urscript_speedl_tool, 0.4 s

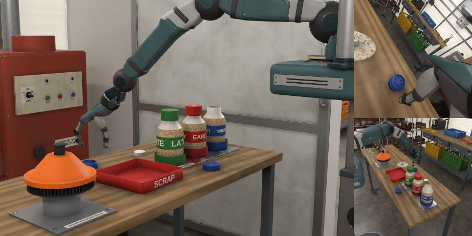R -275 350 1498, 1 100 0, -96 1 27, 76, tips 15 1 124, 21 92 125, 4 93 126. Camera 430, 0 17 98, 100 0 0

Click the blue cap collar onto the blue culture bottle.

speedl(in_tool([0.032, 0.022, 0.063, 0.00, 0.00, -0.04]), a=5)
rq_move(52)
set_thumb([0.000, 0.000, 0.000])
set_index([0.000, 0.000, 0.000])
set_middle([0.000, 0.000, 0.000])
